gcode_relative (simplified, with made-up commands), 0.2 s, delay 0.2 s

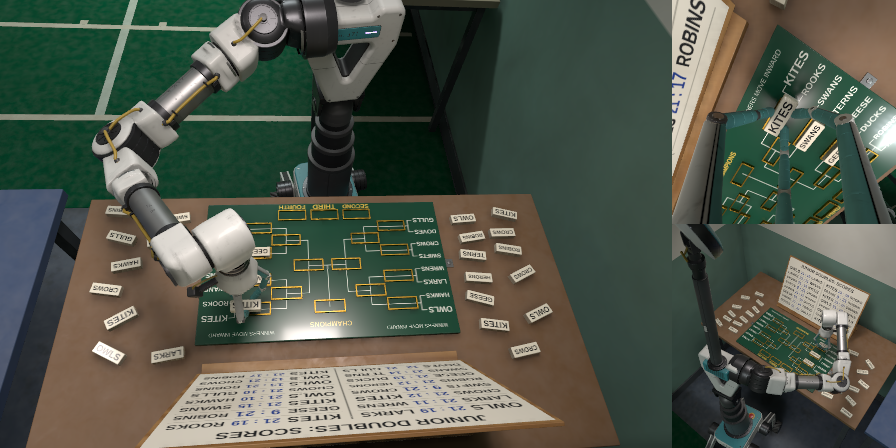R 561 -342 854, 2 0 -100, -99 15 -2, 25, tips 0 -23 200, 15 9 199, -14 9 199. Base. Camera 887 -285 1743, -47 18 -87, 23 97 8

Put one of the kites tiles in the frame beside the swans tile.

G91 G1 X-0.5 Y0.7 Z-0.9 A0.0 B0.0 C0.0 S10.0
